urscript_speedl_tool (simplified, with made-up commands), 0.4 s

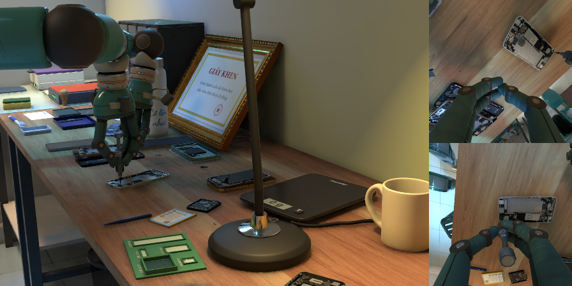R -206 325 1166, 0 100 0, 72 0 70, 4, tips 0 -11 145, 12 9 146, -12 11 145. L -202 335 1324, -20 95 -24, -33 -29 -90, 0, tips 0 4 144, 12 -4 146, -12 -5 146. Base. Camera 391, -1 25 97, 100 2 0

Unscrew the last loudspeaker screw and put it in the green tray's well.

right: speedl(in_tool([0.000, 0.000, 0.006, 0.00, 0.00, 0.00]), a=5)
right: rq_move(255)
right: set_thumb([0.000, -0.005, 0.004])
right: set_index([0.000, 0.005, 0.003])
right: set_middle([0.000, 0.005, 0.003])
left: speedl(in_tool([0.000, 0.000, 0.000, 0.00, 0.00, 0.00]), a=5)
left: rq_move(255)
left: set_thumb([0.000, 0.000, 0.000])
left: set_index([0.000, 0.000, 0.000])
left: set_middle([0.000, 0.000, 0.000])
set_base([0.000, 0.000, 0.000])
